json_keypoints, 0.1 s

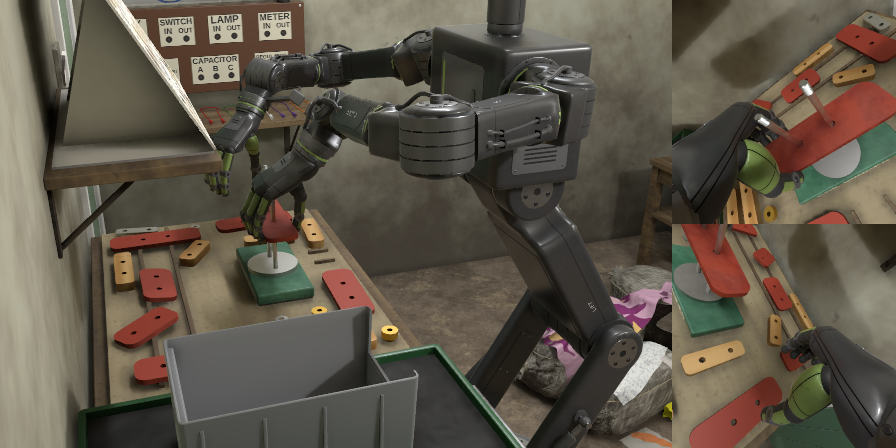R 474 -217 118, 0 0 -100, 81 58 0, 78, tips 14 0 124, 21 94 126, 4 93 125, -13 94 121, -28 93 108. L 460 53 131, 0 -6 -100, -100 4 0, 50, tips 16 -14 124, 21 -79 126, 4 -79 125, -13 -78 121, -28 -87 109. Base. Camera 701 1181 630, -27 -88 -40, -95 30 -1
{"right": {"points": [473.7, -217.1, 238.1, 433.7, -245.9, 118.1, 513.8, -188.9, 118.0], "thumb": [14.5, 0.1, 124.4], "index": [21.4, 93.6, 125.6], "middle": [3.9, 93.4, 125.1], "ring": [-12.6, 93.9, 121.4], "little": [-27.6, 92.6, 107.6]}, "left": {"points": [460.4, 60.1, 251.1, 425.0, 55.0, 131.3, 494.9, 51.9, 131.2], "thumb": [16.5, -13.8, 124.3], "index": [20.9, -78.8, 125.7], "middle": [4.2, -78.6, 125.1], "ring": [-12.9, -77.9, 121.3], "little": [-27.8, -86.7, 109.4]}, "base": [0.0, 0.0, 0.000]}

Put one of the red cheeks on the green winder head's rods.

{"right": {"points": [473.5, -217.2, 238.5, 433.5, -246.0, 118.6, 513.6, -188.9, 118.5], "thumb": [14.5, 0.2, 124.4], "index": [21.3, 93.0, 125.6], "middle": [3.9, 93.6, 125.1], "ring": [-12.6, 94.1, 121.4], "little": [-27.5, 92.8, 107.6]}, "left": {"points": [459.7, 60.9, 208.0, 431.9, 55.1, 88.2, 486.9, 52.7, 88.2], "thumb": [16.7, -47.7, 115.4], "index": [20.6, -59.7, 122.2], "middle": [3.9, -69.0, 122.8], "ring": [-12.2, -72.6, 120.8]}, "base": [0.0, -0.1, 0.000]}
